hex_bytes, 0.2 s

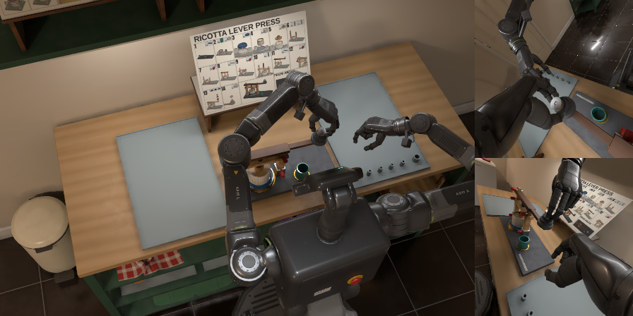R 443 1528 975, -36 93 -12, -82 -25 51, 15, tips 15 26 124, 15 69 125, 7 43 74, -10 41 66, -22 39 60. L 295 1471 993, -4 100 -1, -98 -4 21, 30, tips 16 -25 124, 24 -72 126, 6 -68 125, -10 -42 56, -22 -41 52. Base. Camera 1708, 1 86 51, 100 -1 0

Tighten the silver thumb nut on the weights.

802806802800800800D758008008008008008008008008008008008008008008007FF8068077FD8003339AD8008008008008177F480D7D780280181183A80080081A800800800
